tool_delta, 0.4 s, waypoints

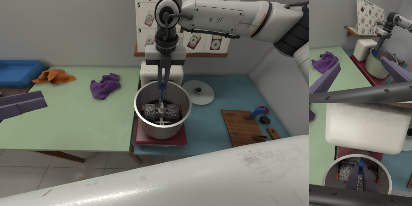R 35 351 340, 0 100 -1, 100 0 -1, 12. L -331 248 189, 68 34 65, 73 -42 -54, 128. Base. Camera 594, 0 82 57, 100 0 0

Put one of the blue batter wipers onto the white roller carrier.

R501501510500499499489 B500500500
